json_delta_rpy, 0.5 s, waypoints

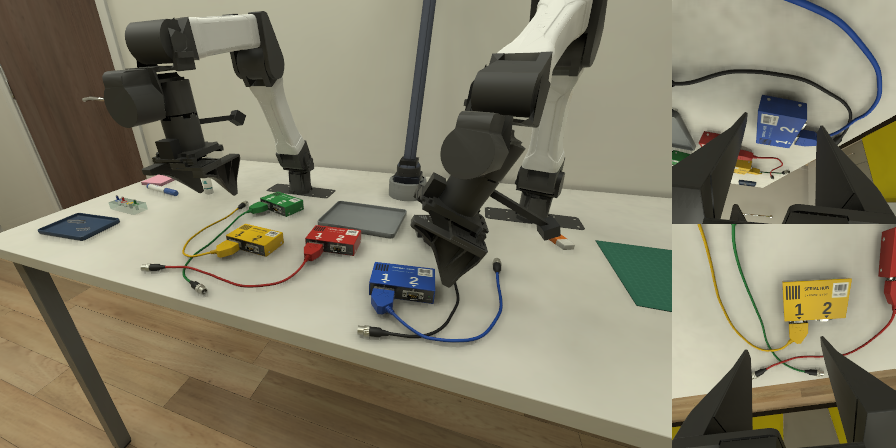R 400 -298 927, -4 3 -100, -5 100 3, 75. L 417 135 856, 5 -42 -91, 99 12 0, 75. Camera 868 135 1138, -83 -34 -44, -36 93 -2

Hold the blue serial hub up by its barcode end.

{"left": {"position": {"x": 2.6, "y": -20.6, "z": -34.9}, "rotation": {"roll": 0.2, "pitch": 0.1, "yaw": -0.4}}}
